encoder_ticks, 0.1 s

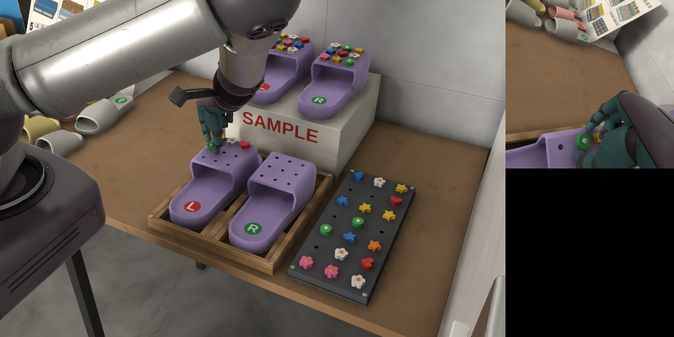R joints 64 65 55 109 -29 19 -59, 495 -41 85, 2 3 -100, 61 79 3, 16, tips 15 25 125, 16 69 126, 6 43 74, -10 40 66, -21 39 60. Torso joints 748. Base. Camera -233 -516 656, 71 37 -59, 46 -89 0
2774,2792,2669,3289,1716,2262,1376,16,15,25,125,16,69,126,6,43,74,-10,40,66,-21,39,60,748,0,0,2048

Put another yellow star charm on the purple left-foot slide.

2785,2775,2686,3294,1725,2277,1380,16,15,24,125,15,68,126,7,44,74,-10,40,66,-21,39,59,748,0,0,2048
